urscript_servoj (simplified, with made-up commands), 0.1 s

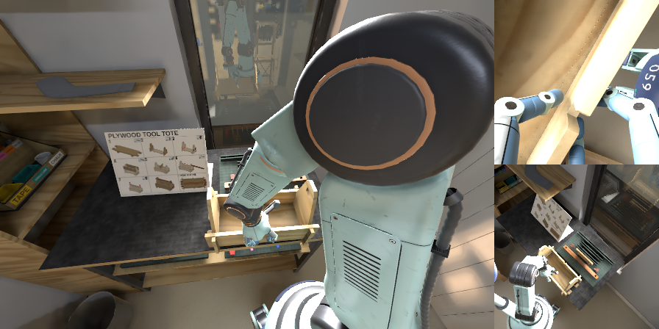R joints -21 11 142 -26 33 -120, 251 44 84, -7 -25 -97, -96 27 0, 34, tips 0 -26 146, 21 13 146, -21 13 146. Torso joints 302. Base. Camera 45 181 696, 65 -25 -72, -37 -93 0
servoj([-0.3610, 0.2001, 2.4828, -0.4619, 0.5695, -2.0935])
rq_move(194)
set_thumb([0.000, -0.026, 0.146])
set_index([0.021, 0.013, 0.146])
set_middle([-0.021, 0.013, 0.146])
set_torso([0.302])
set_base([0.000, 0.000, 0.0000])

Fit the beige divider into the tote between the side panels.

servoj([-0.3657, 0.1829, 2.4782, -0.4462, 0.5899, -2.1075])
rq_move(191)
set_index([0.022, 0.013, 0.146])
set_middle([-0.022, 0.013, 0.146])
set_base([0.000, 0.000, -0.0002])
